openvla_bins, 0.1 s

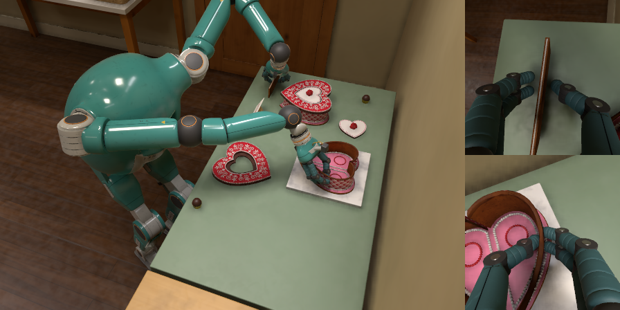R 292 75 1277, 52 80 30, -63 59 -50, 0, tips 0 -10 145, 12 7 146, -12 7 146. L 178 -315 1673, 3 22 98, 96 28 -9, 22, tips 0 20 146, 12 -19 147, -12 -19 147. Base. Camera 1838, -2 -69 -73

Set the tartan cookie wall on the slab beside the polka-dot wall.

127 126 127 126 128 128 0 128 128 128 128 128 128 128 128 128 128 128 128 128 128 128 44 128 128 128 128 128 128 128 128 128 128 128 128
